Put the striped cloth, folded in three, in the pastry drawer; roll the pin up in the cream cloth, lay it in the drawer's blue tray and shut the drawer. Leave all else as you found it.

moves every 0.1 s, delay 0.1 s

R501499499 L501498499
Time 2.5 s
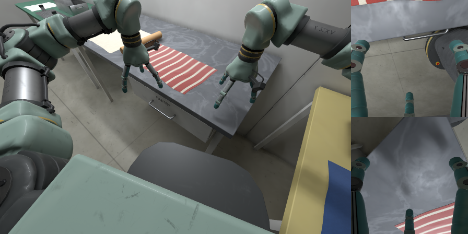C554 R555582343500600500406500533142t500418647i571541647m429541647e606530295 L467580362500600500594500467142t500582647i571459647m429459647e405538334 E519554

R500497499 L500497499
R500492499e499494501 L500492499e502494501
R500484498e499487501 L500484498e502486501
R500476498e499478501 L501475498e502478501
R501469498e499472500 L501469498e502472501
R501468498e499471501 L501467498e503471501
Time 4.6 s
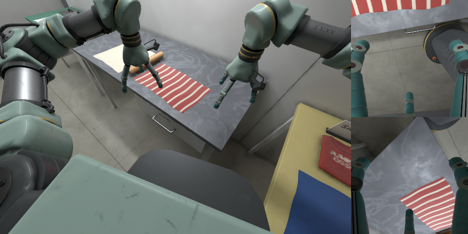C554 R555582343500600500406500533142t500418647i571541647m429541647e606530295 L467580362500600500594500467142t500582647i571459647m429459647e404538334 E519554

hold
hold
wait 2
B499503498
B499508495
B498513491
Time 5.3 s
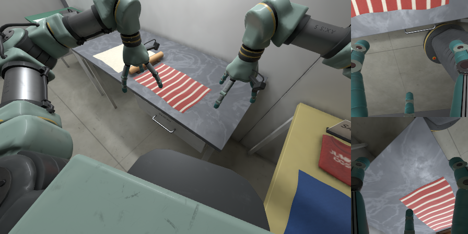C554 R554581343500600500406500533142t500418647i571541647m429541647e605529295 L467580362500600500594500467142t500582647i571459647m429459647e403537334 E519554

B497517488
B496521485
B496525482
B495529479
B494534477
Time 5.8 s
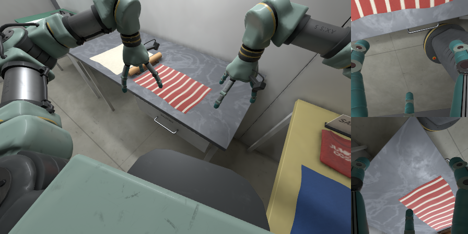C554 R555581343500600500406500533142t500418647i571541647m429541647e606529295 L467580362500600500594500467142t500582647i571459647m429459647e404537334 E519554

B494538474
B493542471
B493545468
B492548466
B492552464
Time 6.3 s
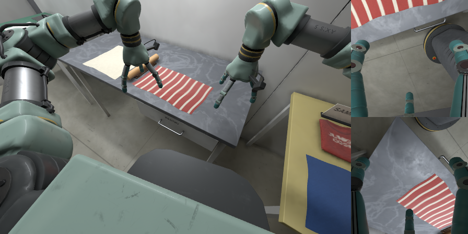C554 R555581343500600500406500533142t500418647i571541647m429541647e606529295 L467580362500600500594500467142t500582647i571459647m429459647e404537334 E519554

B492555462
B492558459
B491560458
B490563456
B490565455
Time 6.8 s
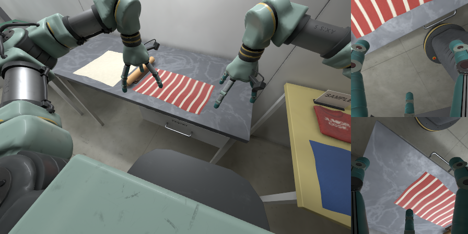C554 R555581343500600500406500533142t500418647i571541647m429541647e606529295 L467580362500600500594500467142t500582647i571459647m429459647e404537334 E519554

B490568453
B490569452
B490571450
B490572450
B490573449
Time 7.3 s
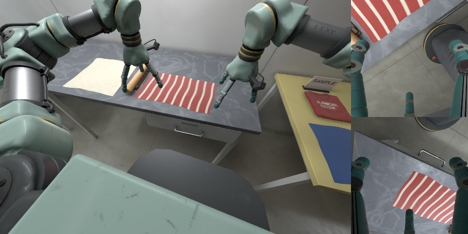C554 R555581343500600500406500533142t500418647i571541647m429541647e606529295 L467580362500600500594500467142t500582647i571459647m429459647e404537335 E519554

B490573449
B490573448
B490574449
B489574449
B489573449
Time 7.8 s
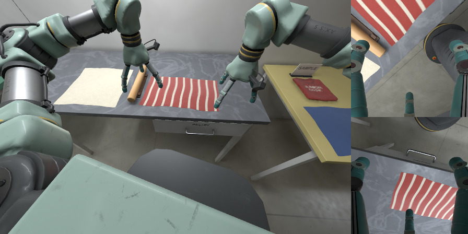C554 R555581343500600500406500533142t500418647i571541647m429541647e606529295 L467580362500600500594500467142t500582647i571459647m429459647e404537334 E519554

B490572449
B490571450
B490570451
B490568452
B491567454
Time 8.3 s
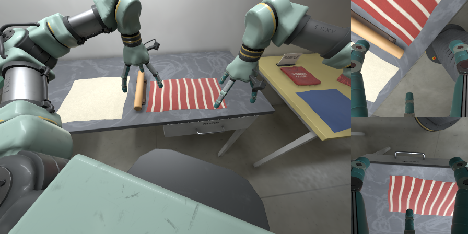C554 R555581343500600500406500533142t500418647i571541647m429541647e606530295 L467580362500600500594500467142t500582647i571459647m429459647e405537334 E519554

B491565455
B491562457
B491559458
B491557460
B491554462
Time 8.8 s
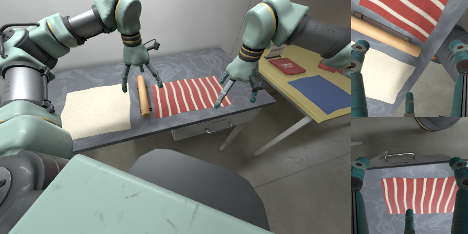C554 R555581343500600500406500533142t500418647i571541647m429541647e606530294 L467580362500600500594500467142t500582647i571459647m429459647e405537334 E519554

B492551465
B493547467
B493544469
B493540472
B494536475
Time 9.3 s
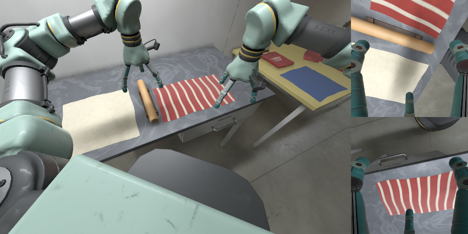C554 R555581343500600500406500533142t500418647i571541647m429541647e608529295 L467580362500600500594500467142t500582647i571459647m429459647e406537333 E519554

B495532478
B495528480
B496524483
B497520486
B497515490
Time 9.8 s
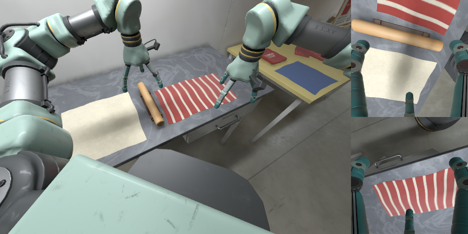C554 R555581343500600500406500533142t500418647i571541647m429541647e607529294 L467580362500600500594500467142t500582647i571459647m429459647e405537334 E519554

B498510493
B499506496
hold
hold
hold
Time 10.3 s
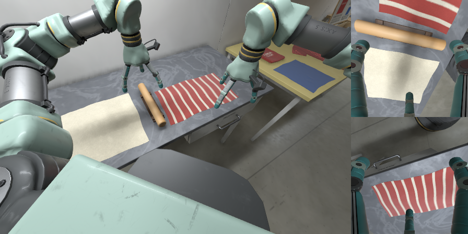C554 R555581342500600500406500533142t500418647i571541647m429541647e606529294 L467580362500600500594500467142t500582647i571459647m429459647e405537334 E519554

hold
hold
E495499
E475495
E448490
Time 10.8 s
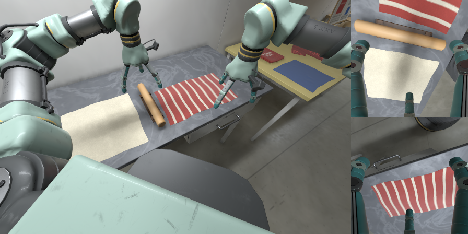C554 R552581344500600500405500531142t500418647i571541647m429541647e605529297 L464580361500600500595500469142t500582647i571459647m429459647e402537332 E518553

E427487
E427487
E448491
hold
hold
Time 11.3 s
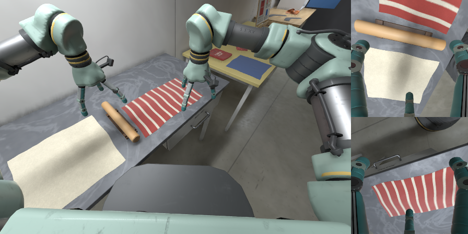C551 R517582353500600500400500501142t500418647i571541647m429541647e581530324 L428581343500600500600500499142t500582647i571459647m429459647e378538296 E501550

hold
hold
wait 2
R509508503501505502500t500504500i497498500m503498500 L501500501500498500500t500496500i496502500m504502500
R517518507501510503500t500512500i490494500m510494500 L501501504500496500500t500488500i489506500m511506500
R527531512502516506500i490494500m510494500 L501502507500494500500t500488500i490506500m510506500
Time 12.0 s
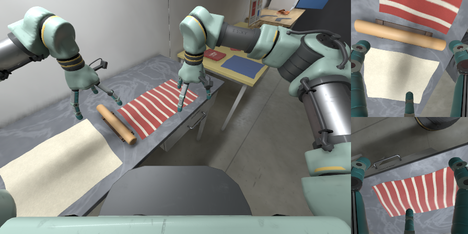C550 R518584354499600501400499503137t500423647i566538647m434538647e583533325 L427581343500600500600500502137t500577647i566462647m434462647e378539295 E500550

R533538516503519507500t500510499i491495499m509495499 L501502508500493500500t500490500i491506500m509506500
R537544518503522508500t500506500i491495500m509495500 L501503508500492500500t500494500i491506500m509506500
R538546519503523508500t500505500i491495500m509495500 L501503508500492500500t500495500i490505500m510505500
R538547519503524508500t500505500i496498500m504498500 L500503508501492501500t500495500i490505500m510505500
R538547518504524508500t500506500i496498500m504498500 L500503509501492501500t500494500i490505500m510505500
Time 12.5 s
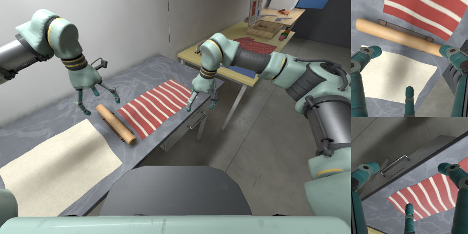C551 R531602361489599506406488532108t500436647i553530647m447530647e596549320 L426583346500600500599500512105t500564647i551470647m449470647e378540297 E500550

R538547518504524508500t500499500i497498500m503498500 L500503509501492500500t500493500i490506500m510506500
R537547518504523508500t500507501i484491500m516491500 L500504508500493500500t500492500i490506500m510506500
R532549518503522508500t500503500i499499500m501499500 L500503508500493500500t500491500i490506500m510506500
R525551517503520507500t500504500i497498500m503499500 L500503508500493500500t500491500i490506500m510506500
R514557516502514505500i507504499m493504499 L500503509500492500500t500491500i491505500m509505500
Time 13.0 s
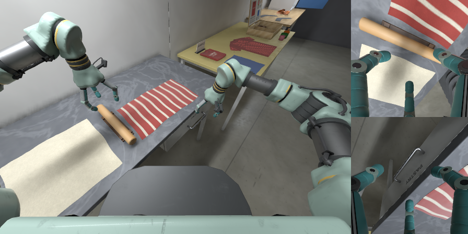C550 R544622370482597514423477559093t500442647i546526647m454527647e606566312 L426585350500600500597500523074t500551647i536479647m464479647e380541299 E500550

R505561515 L500503509500492500500t500490500i495503500m505503500
R496562513501503501500i504502500m496502500 L500503509500492500500t500488500i497502500m503502500
R492558511 L499504508500492500500t500499499i498502499m502502499
R492550507 L499504508500492500500t500494498i490506497m510506497
R494542504 L500503508501492500500t500496500i499500500m501500500
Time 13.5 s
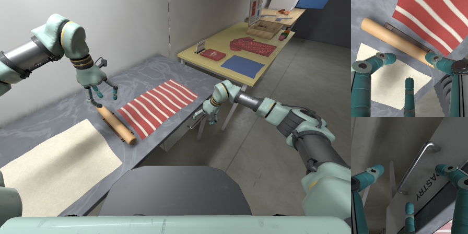C551 R544646375480597517428474564100t500442647i551529647m449529647e600580311 L426587354500600499594500534056t500541646i529484646m471484646e382542301 E500550

R496536502 L500503508501492500500t500494500i495502499m505502499
R498532500 L501503508501492500500t500489498i490505497m510505497
R499529499 L500503508500492500500t500499501i503498501m497498501
R501524499 L500503509500493500500t500501501
R502516498 L500503508500493501500
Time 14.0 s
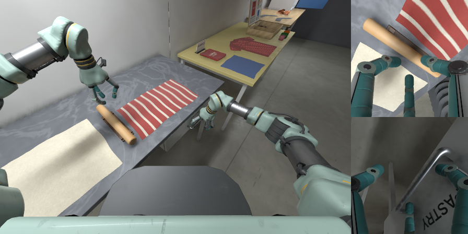C551 R543659376480597517428474564100t500442647i550529647m449529647e595588310 L426589358500600500590500544047t500534647i526484646m474484646e384543303 E500550

R504508496 L500503508500493501500
R508502492 L500503508500492500500
R512499489 L500503508500492500500i501500500m499500500
R515499486 L500503508501492500500
R520499482 L500503508501492500500
